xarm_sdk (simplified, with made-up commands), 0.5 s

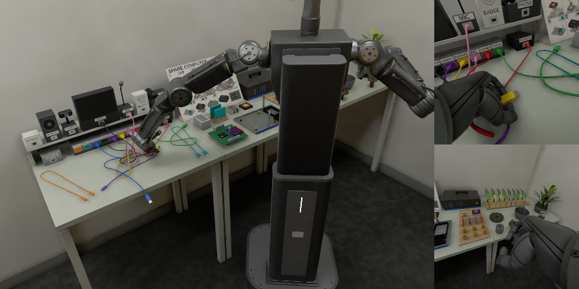R 423 -301 262, 4 50 -87, 100 -9 0, 8, tips 15 25 91, 15 55 92, 5 36 62, -8 34 56, -18 33 50. L 159 667 -2, 31 -37 -88, -76 -64 0, 9, tips 15 -24 90, 15 -56 91, 5 -36 62, -9 -34 56, -17 -33 50. Base. Camera -1231 182 935, 83 11 -54, 10 -99 -5
right.set_servo_cartesian([423.1, -300.6, 261.8, -179.9, -30.1, 84.7])
right.set_gripper_position(86)
right.move_thumb(14.7, 24.6, 90.7)
right.move_index(14.9, 54.5, 91.7)
right.move_middle(5.0, 36.1, 62.4)
right.move_ring(-8.4, 33.6, 55.8)
right.move_little(-18.1, 33.0, 49.7)
left.set_servo_cartesian([158.8, 666.9, -2.0, 180.0, -28.9, -49.8])
left.set_gripper_position(97)
left.move_thumb(15.3, -24.1, 90.4)
left.move_index(14.7, -55.5, 91.4)
left.move_middle(5.0, -36.3, 62.4)
left.move_ring(-8.5, -33.8, 55.8)
left.move_little(-17.3, -32.8, 50.1)
base.move(0.0, 0.0, 0.0)

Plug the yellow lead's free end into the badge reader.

right.set_servo_cartesian([422.8, -299.8, 262.2, -180.0, -30.0, 84.8])
left.set_servo_cartesian([165.7, 652.9, 7.6, 179.9, -28.8, -47.8])
left.set_gripper_position(22)
left.move_thumb(14.2, -28.0, 90.4)
left.move_index(15.7, -48.8, 91.9)
left.move_middle(5.0, -36.4, 61.8)
left.move_ring(-8.6, -33.8, 55.8)
left.move_little(-17.3, -32.5, 49.9)
base.move(-0.1, 0.1, 0.0)
